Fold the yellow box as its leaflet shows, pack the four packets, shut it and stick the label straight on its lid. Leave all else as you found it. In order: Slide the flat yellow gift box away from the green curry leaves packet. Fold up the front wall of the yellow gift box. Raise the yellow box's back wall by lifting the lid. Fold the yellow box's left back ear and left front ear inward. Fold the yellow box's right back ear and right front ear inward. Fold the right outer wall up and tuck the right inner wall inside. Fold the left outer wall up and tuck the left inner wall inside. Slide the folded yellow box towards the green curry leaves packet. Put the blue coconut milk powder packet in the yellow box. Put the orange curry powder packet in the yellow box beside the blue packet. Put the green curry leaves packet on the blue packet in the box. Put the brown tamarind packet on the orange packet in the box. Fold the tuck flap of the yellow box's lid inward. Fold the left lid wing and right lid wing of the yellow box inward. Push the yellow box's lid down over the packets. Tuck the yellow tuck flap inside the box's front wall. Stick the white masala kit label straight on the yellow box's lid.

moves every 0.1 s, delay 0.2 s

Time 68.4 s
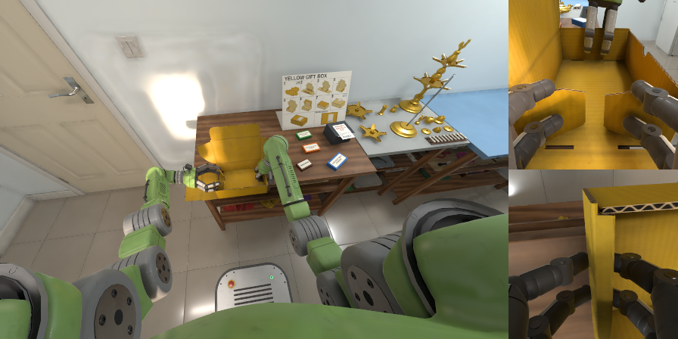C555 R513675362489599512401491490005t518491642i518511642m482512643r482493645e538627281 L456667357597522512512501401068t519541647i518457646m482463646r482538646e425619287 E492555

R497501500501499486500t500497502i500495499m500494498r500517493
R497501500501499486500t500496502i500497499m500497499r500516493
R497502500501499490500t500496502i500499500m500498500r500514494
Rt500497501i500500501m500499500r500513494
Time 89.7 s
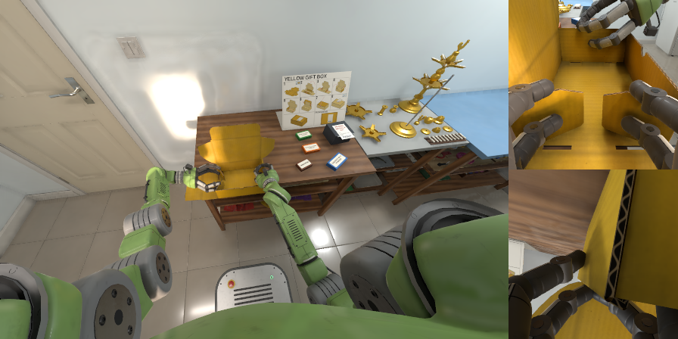C554 R510664367486551585407521471013t518487646i518516644m482505647r482493647e549639244 L456667358597522512512501401067t519540647i518456646m482462646r482536646e425620289 E492555

R501516500
R501511500
R500507500
R500502500
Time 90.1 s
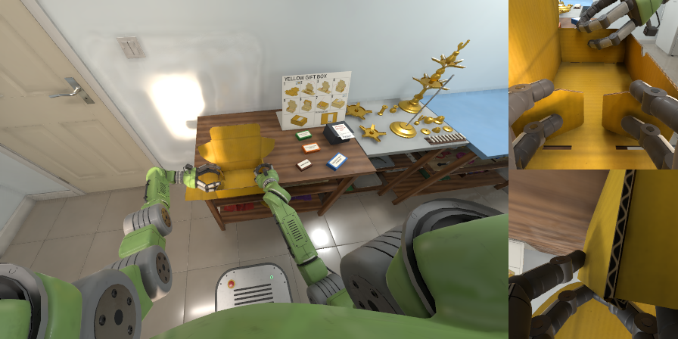C554 R510664366486552584407521471014t518487646i518516645m482505647r482493647e549639244 L456667357597522512512501401067t519540647i518456646m482463646r482536646e425620289 E492555

R500499500
L502507497496501500500
Rr500510496 L502506497
Rt500503499i500500499m500493497r500508497 L502505497496500500500
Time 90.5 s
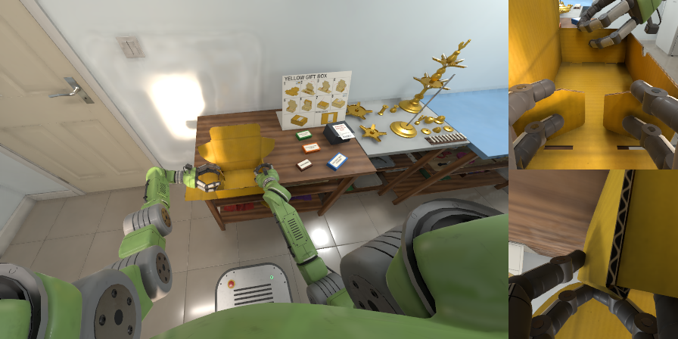C555 R510664366486554583407521471014t518487647i518517646m482505647r482494647e549638244 L456667357597522511511500401067t519541647i518458646m482464646r482537646e425619288 E492555

hold
Ri500499499r500509497 L502505497m500497500r500503500
Rr500508497
hold
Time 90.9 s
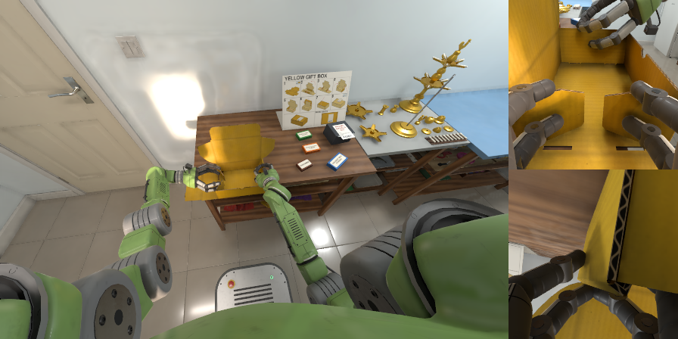C555 R510664365486554583407521471016t519487647i518519645m482505647r482493647e549638243 L456667357597522511511499401067t519541647i518458646m482463646r482537646e425619288 E492555

L502505497
hold
L502504497496500500500
L502503497
Ri500499500 L502503497
Ri500498500
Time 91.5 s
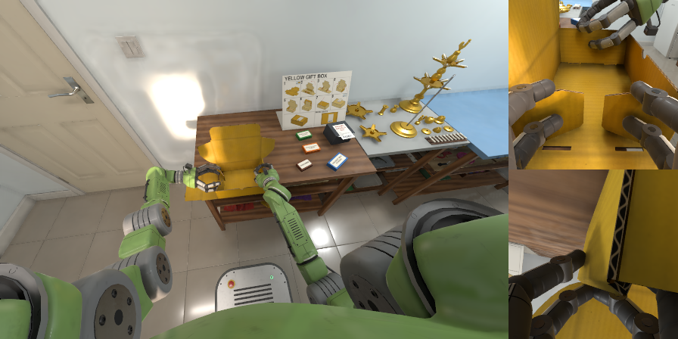C555 R510664365486554583407521471016t519487647i518519645m482505647r482494647e549638243 L457667356597522511511498401067t518541647i518457646m482462646r482538646e425619287 E492555

Rr500509496
Rt500504498i500497499m500491496r500510496
Rt500507497i500493498m500487494r500514494
R500502500t500512495i500486495m500481490r500520490
R500503500t499514494i500483493m500477487r500524487
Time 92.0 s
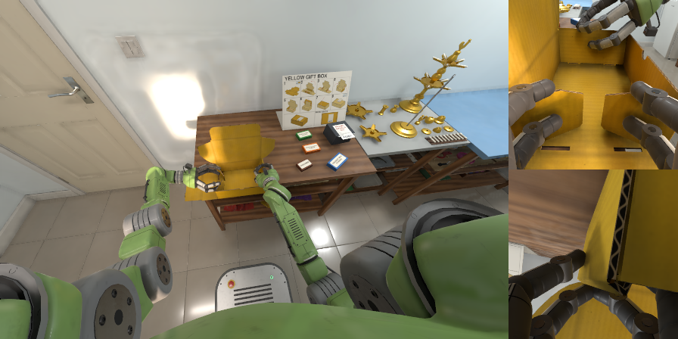C555 R510664365486554583407521471015t519487646i518518645m482505647r482494647e549638243 L457667356597522511511497401067t518541647i518457646m482462646r482538646e425619287 E492555

Rt499514494
Rt499515493i501489496m500476487r500524487
Ri501492497
Ri501493497
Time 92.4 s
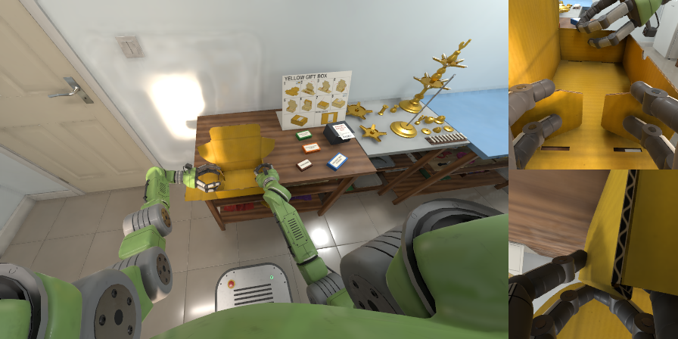C555 R510664366486554583407521471005t519489646i518511643m482505647r482495647e549638243 L457667356597522511511497401067t518541647i518457646m482462646r482538646e425619287 E492555

Ri501492497
Ri501492497
Ri501492497
Ri501492497
R499503499t500513494i501494498m500477488r500522488
R499505499t500512494i501495498m500478489r500521489
R500507499i501496498m500479489
R500509499499501500500t499512495i501496499r500520490
R500511499t499511495i501496499
R500513499498501500500i501496499m500479490
R501514499i500494497r500519490
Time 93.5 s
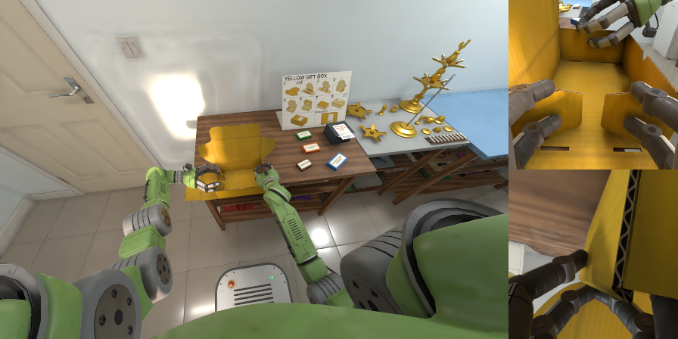C554 R510664366487553584407522472006t519489646i518511643m482506647r482495647e549639244 L457667356597522511511497401067t518540647i518457646m482461646r482538646e425619288 E492555

Rm500480490
R501514499t500511496i500495498
hold
hold
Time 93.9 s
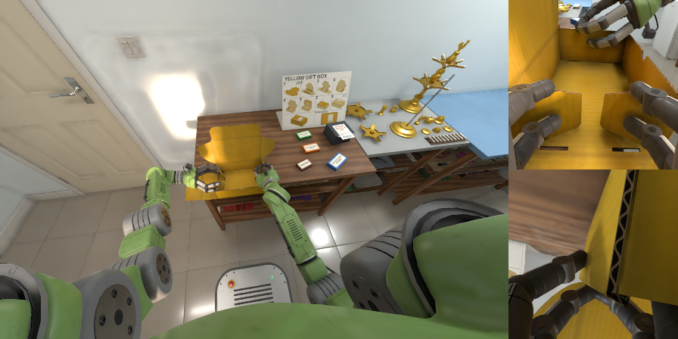C554 R510664366487552584406522472006t519489646i518511643m482506648r482496647e550639244 L457667357597522511511497401067t518540647i518457646m482461646r482538646e425619288 E492555

R501511499
R501508499
R501504499
R500502499t500510495r500519491e499503501
R500501499 L502503499499500501500
L502503499500500501500
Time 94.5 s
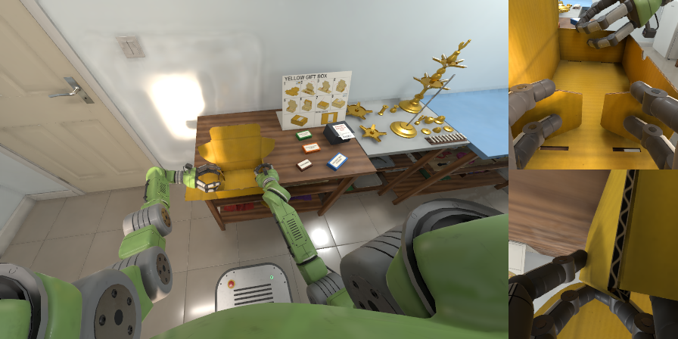C555 R511664366487554583407522472006t519489646i518511643m482506648r482496647e549639244 L457667356597522510511497401066t518541647i518458646m482462646r482538646e425619287 E492555

L502503499501500501500
L501502498
L501502498
hold
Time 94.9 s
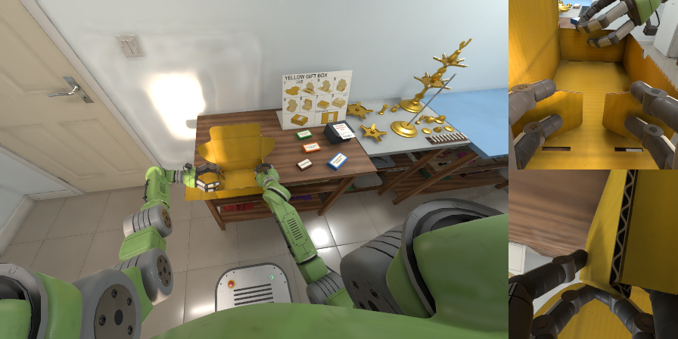C555 R511663365487554583407521472006t519489646i518511643m482506648r482496647e549638243 L457666356597522511511499401066t519540647i518458646m482462646r482539646e426620286 E492555

hold
R501504499 L501502499500500500500
R501507499i500494497
R501509499
R501511499t499510496
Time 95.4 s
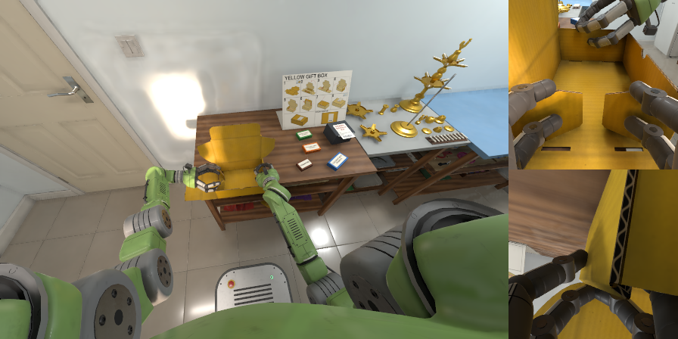C555 R511663366487553584406521472006t519489646i518511643m482506648r482496647e550639243 L457666356597522511511500401065t519540647i518458646m482462646r482539646e426620286 E492555

R502513499
R502515499
Ri500495498
hold
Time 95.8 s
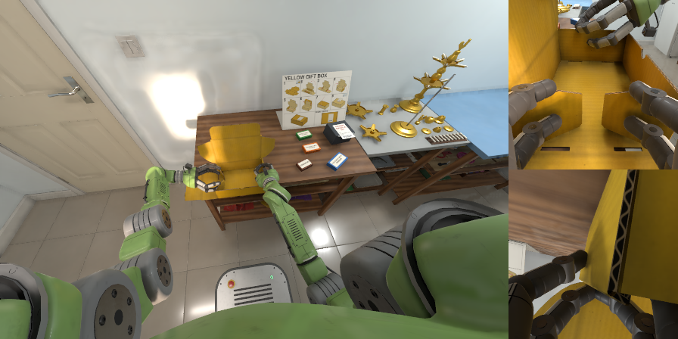C554 R511663366487552584406522472006t518489646i518511643m482506648r482496647e550639244 L457666356597522511511500401064t519539647i518459646m482461646r482539646e426620287 E492555

hold
R501510499t500508497i500498500m500483492r500515493
R501506499t500506498i500501501m500486494r500512495
R501501499t500505498i500503501m500488495r500510495
R501498499t500504499i500503501m500489496r500509496
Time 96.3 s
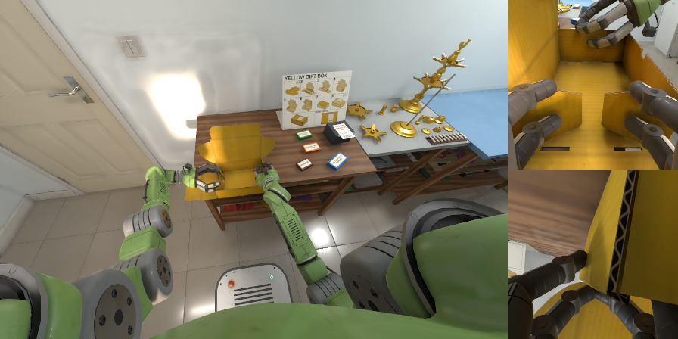C555 R511663366487553584407522472008t519489646i518513644m482506648r482496647e550639243 L457666356597522511511500401064t519539647i518459646m482462646r482539646e426620287 E492555

R500497499t500503499i500502501m500490496r500508497
Rt500502499i500501500m500491496r500508497
Rr500508497
Rr500507496
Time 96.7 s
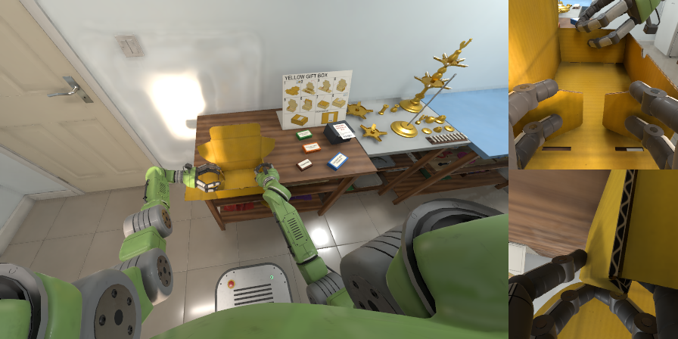C555 R511663365487555583406521472013t519488647i518517645m482506648r482494648e549638243 L457666356597522511511500401063t519540646i518460646m482462646r482539646e426620286 E492555

Rm500492497r500507497
R501500500t499502499i500499500
Rm500493497
Ri501500500
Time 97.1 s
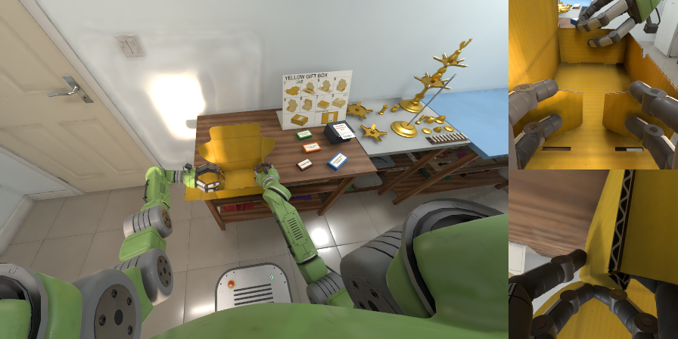C555 R511662365487555583406521472014t519488646i518518645m482506648r482494648e549638243 L457666356597522511511500401063t519540646i518460646m482462646r482539646e426620286 E492555

L501501499500500501500
Rt500501500 L501500499
hold
hold
Rr500507497
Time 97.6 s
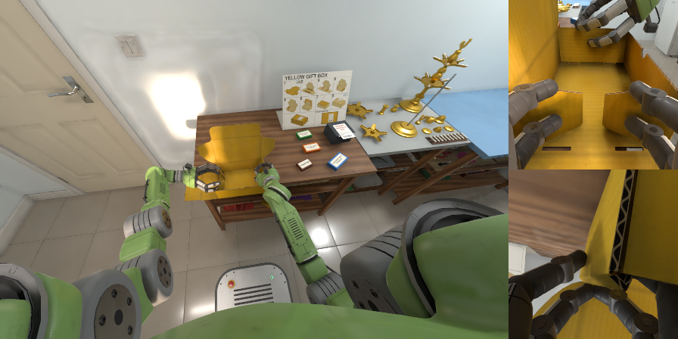C555 R511662365487555583406521472015t518488647i518519645m482506648r482494648e549638243 L457666356597522511511500401063t519540646i518460646m482462646r482539646e426620286 E492555

hold
Rt500505498i500492497m500488494r500512494
Rt500506497i500489496m500486493r500515493
Rm500485493
R500501499t500506498r500515493
